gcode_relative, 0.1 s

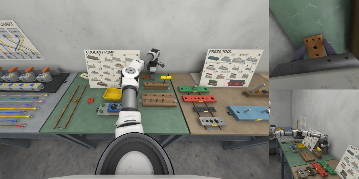R 913 -155 15, 0 0 -100, -100 9 0, 59. Base. Head 0 49. Camera 249 0 576, 66 0 -75, 0 -100 0

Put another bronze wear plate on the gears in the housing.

G91 G1 X-1.5 Y0.0 Z17.8 A0.0 B0.0 C0.0 S49.4
